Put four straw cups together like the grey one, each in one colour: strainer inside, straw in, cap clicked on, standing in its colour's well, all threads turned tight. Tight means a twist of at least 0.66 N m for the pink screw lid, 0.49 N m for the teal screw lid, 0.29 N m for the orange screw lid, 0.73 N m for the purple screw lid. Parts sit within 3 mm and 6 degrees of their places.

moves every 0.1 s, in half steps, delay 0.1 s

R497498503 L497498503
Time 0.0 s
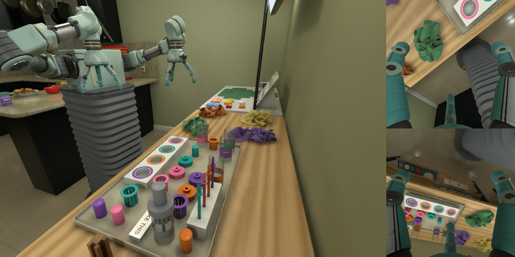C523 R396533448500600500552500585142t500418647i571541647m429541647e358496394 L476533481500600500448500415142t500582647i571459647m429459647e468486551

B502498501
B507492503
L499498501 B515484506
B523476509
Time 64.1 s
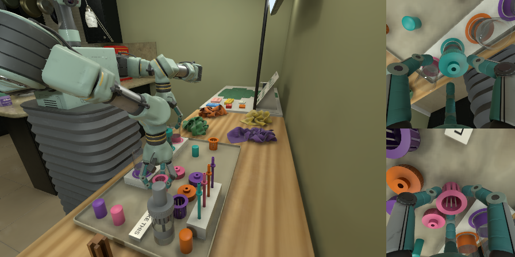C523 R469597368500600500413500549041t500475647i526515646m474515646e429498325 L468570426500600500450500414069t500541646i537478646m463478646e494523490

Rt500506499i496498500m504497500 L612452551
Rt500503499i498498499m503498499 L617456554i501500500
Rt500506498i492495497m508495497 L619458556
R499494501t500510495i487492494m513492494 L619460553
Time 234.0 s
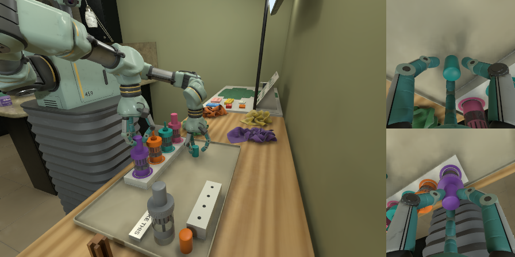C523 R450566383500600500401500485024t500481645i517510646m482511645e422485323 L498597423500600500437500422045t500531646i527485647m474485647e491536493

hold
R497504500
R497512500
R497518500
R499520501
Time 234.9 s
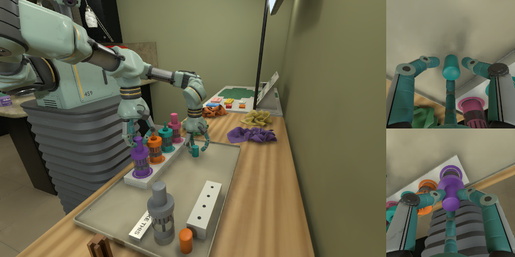C523 R450568383500600500401500484023t500482645i516511645m482511645e423487323 L497597423500600500437500422045t500531646i527485647m474485647e491536493

R497514500
R497502500
R497494500
R497486500
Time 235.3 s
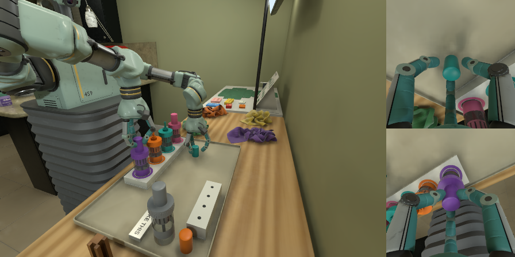C523 R450567383500600500401500484024t500482645i517510645m482511645e423487323 L498597423500600500437500422045t500531646i527485647m474485647e491536493

R497484500
R496482501
hold
hold
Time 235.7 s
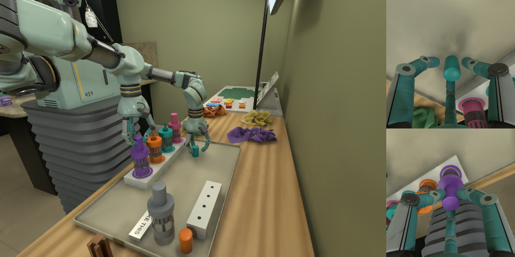C523 R450565383500600500401500484024t500481645i517510645m482511645e422485323 L498597423500600500437500422045t500531646i527485647m474485647e491536493

hold
hold
R499502501
R499508501
R497512500
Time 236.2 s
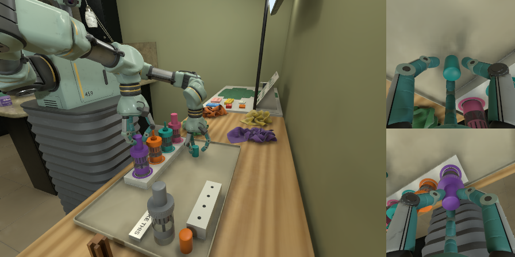C523 R450565383500600500401500484024t500481645i517510645m482511645e422485323 L498597423500600500437500422045t500531646i527485647m474485647e491536493

R497510500e503504500
hold
hold
hold
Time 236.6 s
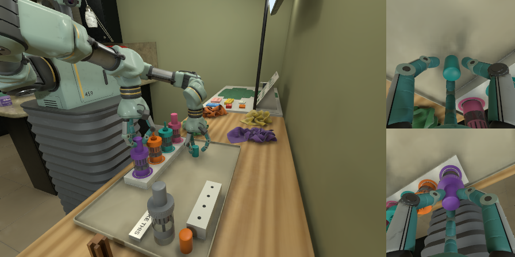C523 R450567383500600500401500484024t500481645i517510645m482511645e422486323 L498597423500600500437500422045t500531646i527485647m474485647e491536493

R499498501t500515493i479488488m520488489 Lt500496500i496502500m504502500
R499496501t500505498i492496497m507496497 L499500501m505503500
Rt500499500i501500500m499500500 Lt500496500i495503500
R499494501t500498500i502501500m498501500 Lt500496500i495503500m505503500
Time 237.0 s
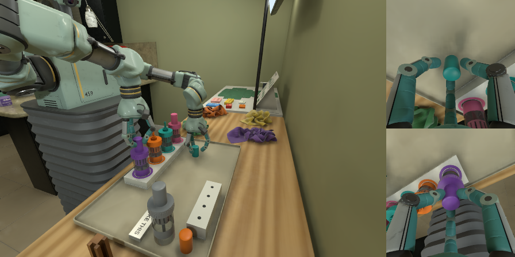C523 R450567383500600500401500484025t500480645i518510646m481511645e422486323 L498597423500600500437500422038t500527646i524486647m477487647e491536493

R499480501t500497500i502501500m498501500 Lt500496500i495503500m505503500
R499462501t500497500i503502500m497502500 L497498500t500496500i495503500m505503500
R501438499t500493500i506503500m495503500 Lt500496500i495503500m502501500
R504426496t500493501m495503501 Lt500501500i495503500m500500499
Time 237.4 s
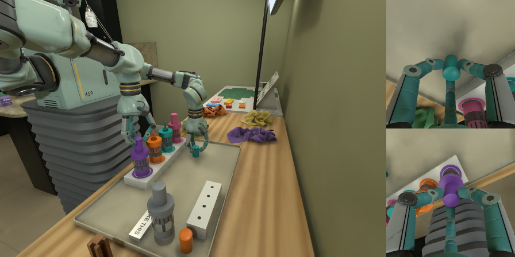C523 R450562383500600500401500484035t500475645i522513646m477514646e421483323 L498597423500600500437500422028t500523647i518490647m482489647e491536493

R515428486i504503501m497502501 Lt500492497i490506495m512507494
R526440478t500497501 L499494501t500485493i482511489m521513488
R532460475m499500500 L499478501t500482492i481511487m522513487
R530474477i501500500 L499456501m521512488
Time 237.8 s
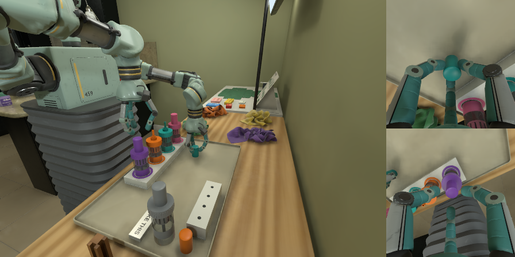C523 R454552380500600500401500484044t500470647i526515647m474515647e417477323 L498597423500600500437500422024t500523646i516491646m483491646e491536493

R519486485 L499424501
L497402500i482510489
L496394501
L489398503
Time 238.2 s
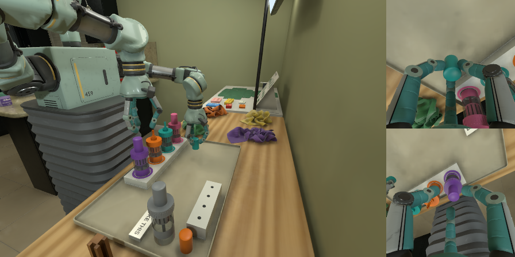C523 R457551378500600500401500484045t500470647i526515647m474515646e417476323 L498583423500600500437500422024t500522646i516491646m483490646e493527493

L470406506
L449408510500502500500e504456504
L423412515
L408414516500504500500
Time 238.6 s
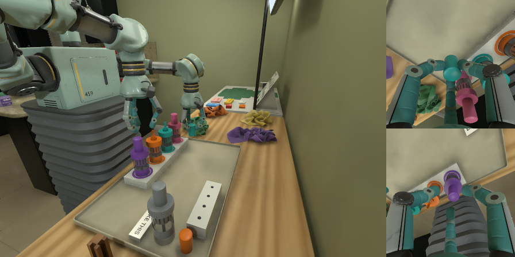C523 R457551378500600500401500484045t500470647i526515647m474515646e417477323 L491568424501600500437500423024t500522646i516491646m483490646e494518494

L399418519
L396422518t500481491i480512487m523514486
R497498500 L401428517501502501500t500479489i477514485m526515483
L410436516t500477488i475515483m528516481
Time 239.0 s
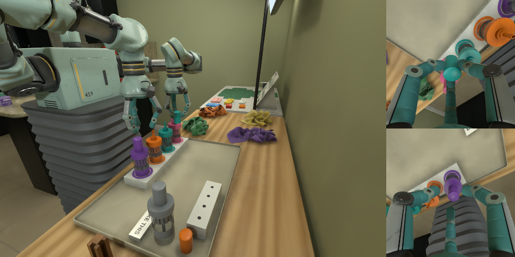C523 R456550378500600500401500484045t500470647i526515647m474515646e416477323 L477557427501600500436500424024t500522646i516491646m483490646e494513493

L429448512501502501500
L449462510m528517481
L470478506t500483492i481512488m522513487
Lt500484493i482511490m520512489
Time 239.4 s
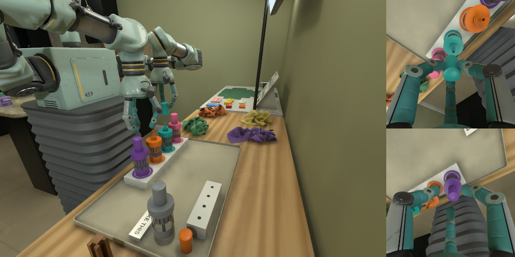C523 R456551378500600500401500484045t500470647i526515647m474515646e416477323 L466549428501600500435501424024t500522646i516491646m483490646e494508490

hold
hold
L500508497e502518496
L500520492e502524493
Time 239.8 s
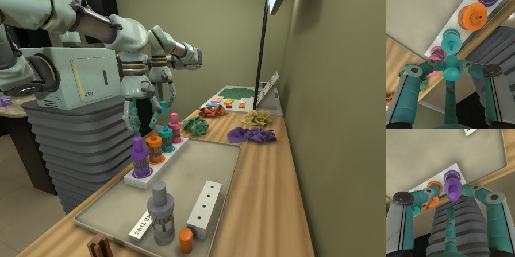C523 R457551378500600500401500484045t500470647i526515647m474515646e416477322 L465548429500600500435500424024t500522646i516491646m483490646e494507489

L502536484
L503546480
L502552484
L500554492
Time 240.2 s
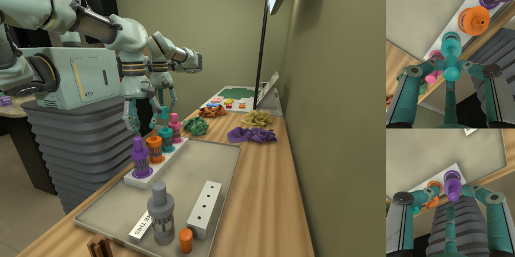C523 R456551378500600500401500484045t500470647i526515647m474515646e417477322 L465554426500600500435500424024t500522646i516491646m483490646e494511487

L499550499
L497542503499498501500
L499528501497486500500
L497518503500470500500
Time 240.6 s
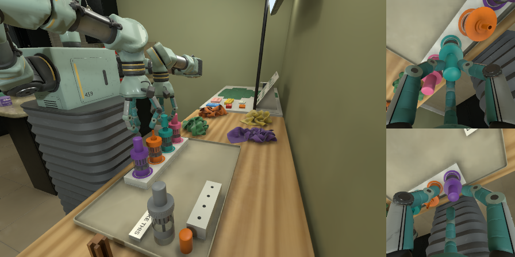C523 R456551378500600500401500484045t500470647i526515647m474515646e416477322 L466562425500600500435500424024t500522646i516491646m483490646e494517487

L499510501499458499500
L497506503500452500500e497528497
L497506500500452500500
L499504501500450500500
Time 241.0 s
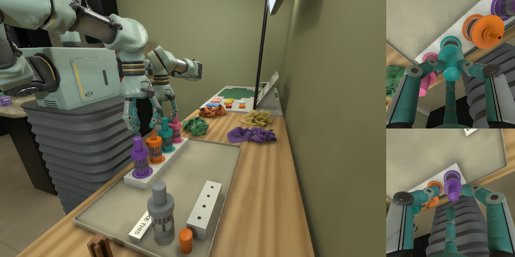C523 R456551378500600500401500484045t500470647i526515647m474515646e416477322 L466565425500600500454500411024t500522646i516491646m483490646e494521488

L497506500500450500500
L497506503500454500500t500481491i479512487m522515486
L496504501500468500500t499483492i482511489m520513488
L499500501500482500500
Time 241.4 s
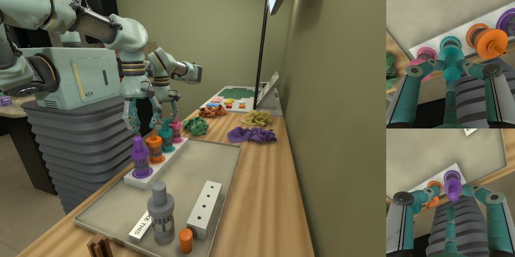C523 R456551378500600500401500484045t500470647i526515647m474515646e416477323 L466566425500600500480500402024t500522646i516491646m483490646e494525487

L497498500
hold
hold
hold
L499504501
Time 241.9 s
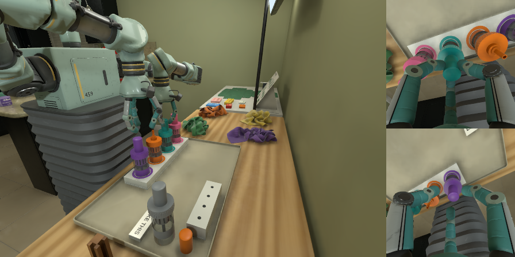C523 R456551378500600500401500484045t500470647i526515647m474515646e416477323 L465566425500600500485500401024t500522646i516491646m483490646e493526487

L499512501
L499518501
L499520501
L499524501t499481491i479513487m522515486
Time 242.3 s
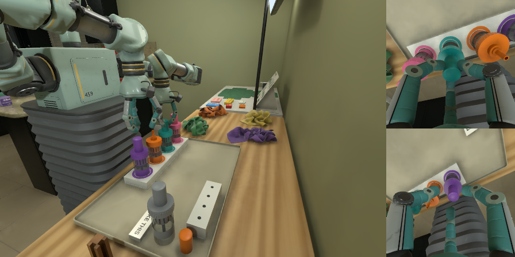C523 R456550378500600500401500484045t500470647i526515647m474515646e416477322 L466567425500600500485500401024t500522646i516491646m483490646e493527487

L499528501t499479489i477514485m525516484
Lt500478489i473516482m528517481
hold
L499512501m528517482
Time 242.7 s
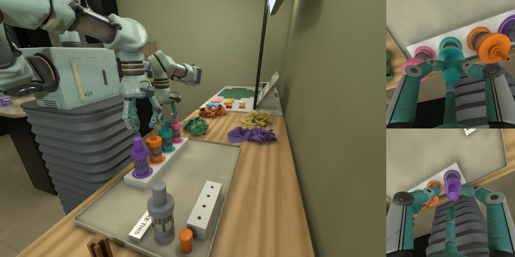C523 R456550378500600500401500484045t500470647i526515647m474515646e417477323 L466568425500600499485499401023t500521645i516490645m484490645e493527487

L499502501
L497492500
L497486500
L496482501
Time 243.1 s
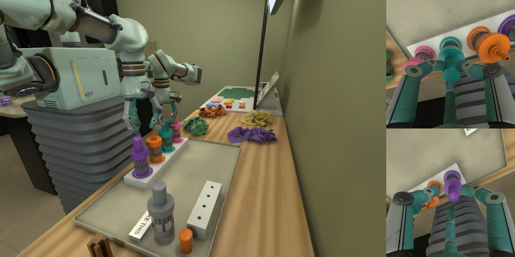C523 R457551378500600500401500484045t500470647i526515647m474515646e417477323 L466567425500600500485500401023t500521645i516490645m483490646e493527487

L497480503t500481491i476514485m525515484
Lt500485493i481511489m520512488
hold
hold
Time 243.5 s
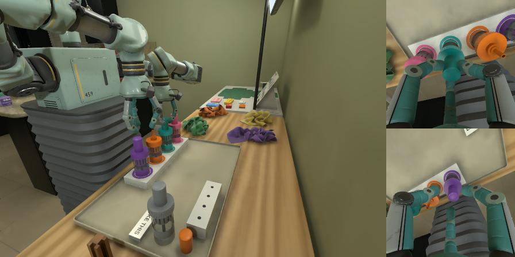C523 R456551378500600500401500484045t500470647i526515647m474515646e416477322 L466565425500600500485500401024t500521646i516491646m483490646e494525487

hold
L499504501
L497512500
L496514501
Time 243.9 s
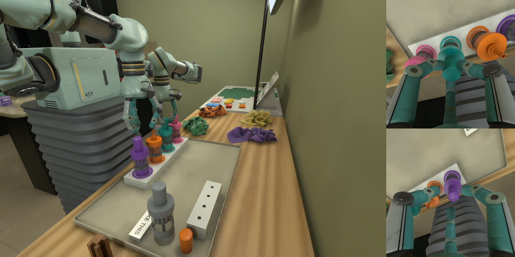C523 R457551378500600500401500484045t500470647i526515647m474515646e416477322 L466566425500600500485500401024t500522646i516491646m483490646e494525487

L497510500
L499504501
hold
Lt500482492i478512487m523514486
Lt500480490i475514484m525516483
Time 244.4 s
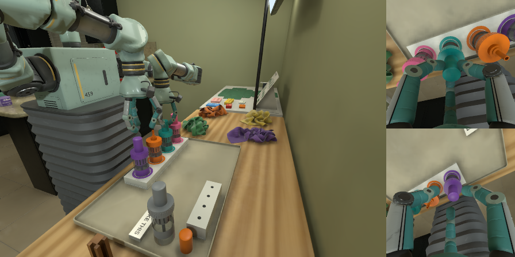C523 R456551378500600500401500484045t500470647i526515647m474515646e416477323 L466567425500600500485500401024t500521646i516491646m483490646e493526487

Lt500478489i473515482m528517481
hold
R503498492500502500500t500502500i498499500m502499500 Lt500488495i485508492m515509492
R515498475500504500500t500508498i490495497m509495497 L499498501t500501500i500500501m500500501
R531498448500510500500t500502499i497498499m502499499 Lt500502500i501499500m499499500
R547500422500514500500t500508498i490494497m509495497 L497498500t500503500i502499500m498499500
R558500401500520500500t500498501i503502501m498501501 L497486500t500503500i503499499m497499499
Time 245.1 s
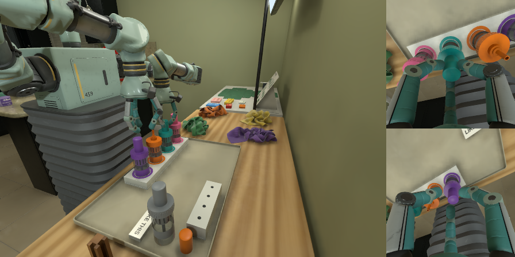C523 R459551375500600500401500486033t500475645i521512645m479512645e415477321 L466567425500600500485500401027t500523646i518490647m482489647e493526487

R565502389499522499500m497501502 L497466500t500507500i508496500m493496500
R568500386499522499500e492508488 L503444503t500505500i508496500m493496500
R568500386499522499500 L510434507
R567502387499522499500 L532436519
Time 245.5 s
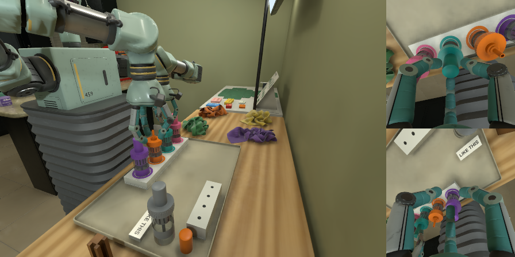C523 R469551358500600500400500497037t500473646i523513646m477513646e412480318 L466563425500600500485500401040t500529646i524487646m476486646e494523487

R567508387499522499500 L564446536m499500500
R568520389499520499500 L595458551t500501501i500499501
R568532391499520499500 L616470558
R562548400499520499500 L621478561
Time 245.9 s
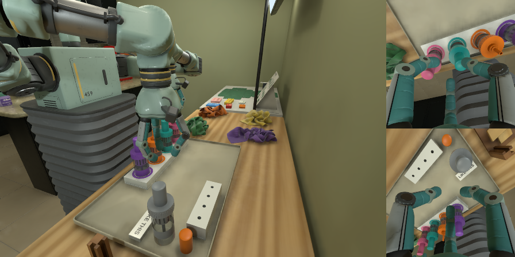C523 R480553338500600501400500510038t500473646i523514646m476513647e414482317 L474554429500600500485500401045t500530646i527485646m474485646e494515494

R552566412499522499500 L617484560
R539588433499520499500 L599486552e490482551
R524606455499518499500 L574490540
R511616476499514499500 L549492525
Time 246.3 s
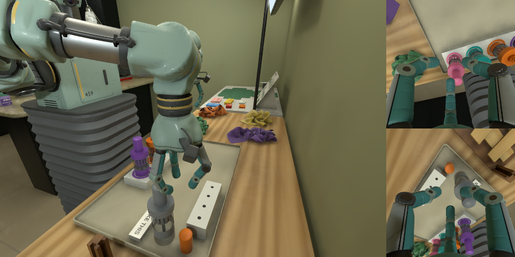C523 R491565322500600501403500523038t500473646i523514646m476513647e421494319 L496551440499600500485500401045t500531647i526484647m474485646e492509509

R503614492 L524494513
R499600499
R499576501
R497550503
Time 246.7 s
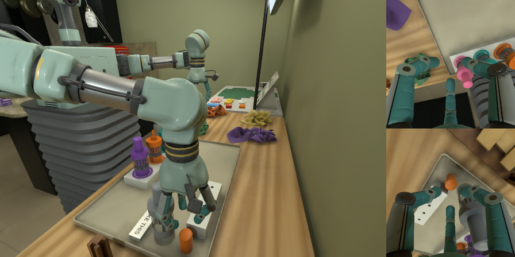C523 R492582320500600500404500527038t500473646i523514646m476513647e423503319 L500551442500600500484500401045t500531647i526484647m474485646e492508510

R497524503
hold
hold
hold
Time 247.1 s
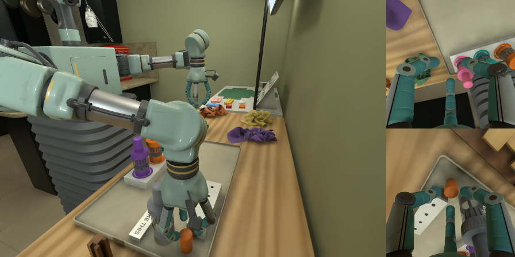C523 R492588320500600500404500527038t500473646i523514646m476513647e424507319 L500551442500600500485500401045t500531647i526484647m474485646e492508510

hold
hold
hold
R497494503
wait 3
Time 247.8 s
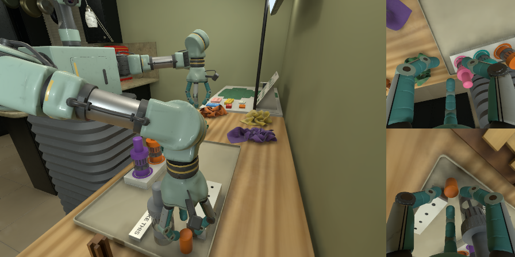C523 R492588320500600500404500527038t500473646i523514646m476513647e424507319 L500551442500600500485500401045t500531647i526484647m474485646e492508510

R496498501
hold
R496504501
R496512501
R497524500
R497534500
R499538501
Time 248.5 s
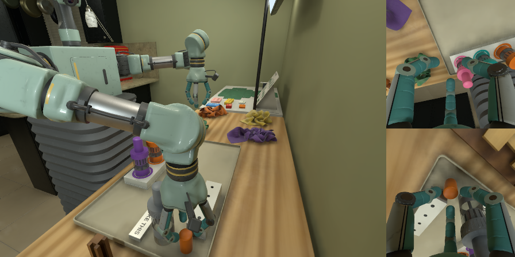C523 R492590320500600500404500527038t500473646i523514646m476513647e424508319 L500551442500600500485500401045t500531647i526484647m474485646e492508510

R497534503
R499522501
hold
hold
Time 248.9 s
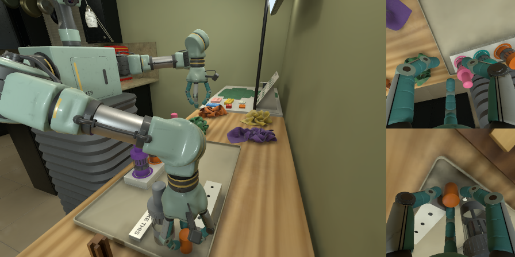C523 R492596320500600500404500527038t500473646i523514646m476513647e425512319 L500551442500600500485500401045t500531647i526484647m474485646e492508510

hold
hold
R496498501t500504500i497498500m505498500
hold
R496500501t500504500m505498500
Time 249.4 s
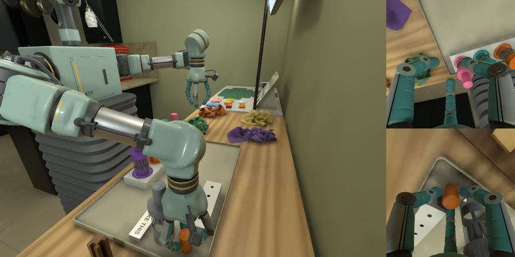C523 R492597320500600500404500527035t500475646i522513646m478512647e425512320 L500551442500600500485500401045t500531647i526484647m474485646e492508510

Rt500504501i497498501m505497500
Rt500504501i497498501m504497500
Rt500502500i496498500m500499500
Rt500508496i490494495m511494495
